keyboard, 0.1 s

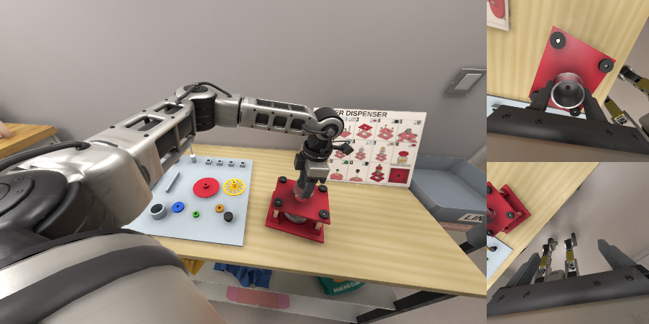R 338 196 60, 0 100 0, 78 0 -63, 110. L 187 373 340, 1 100 0, -10 0 -99, 54. Base. Head 39 39. Camera 526, 0 63 78, 100 0 0

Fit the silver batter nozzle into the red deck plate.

L> d1 f8 x13
